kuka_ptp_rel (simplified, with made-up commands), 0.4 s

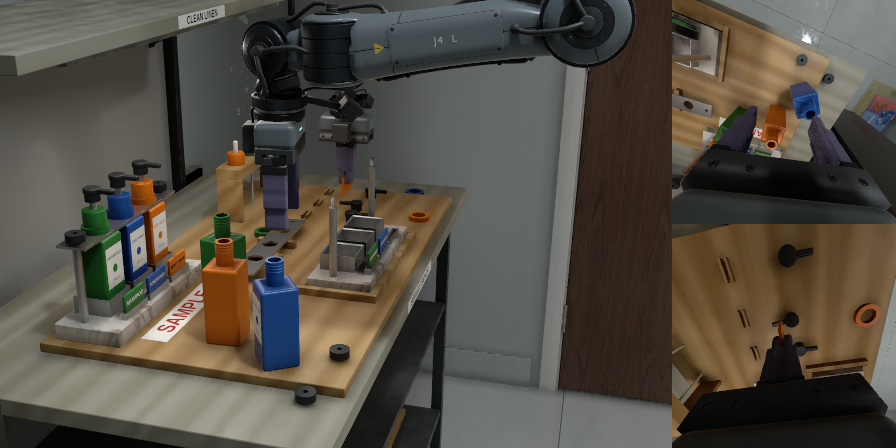R joints -10 10 5 80 -30 -69 -67, 337 -315 89, 0 0 -100, -100 -2 0, 3. L joints -29 -1 3 117 -16 -87 23, 259 241 211, 0 0 -100, -18 98 0, 72. Torso joints 786. Base. Camera -126 1246 580, 28 -90 -34, -96 -30 0

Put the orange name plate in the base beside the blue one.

R: PTP_REL {A1 -16.17, A2 1.78, A3 -8.16, A4 15.39, A5 7.09, A6 1.51, A7 4.81}
R: GRIP(0.0)
L: PTP_REL {A1 -0.01, A2 0.01, A3 0.05, A4 -0.04, A5 -0.01, A6 0.04, A7 -0.03}
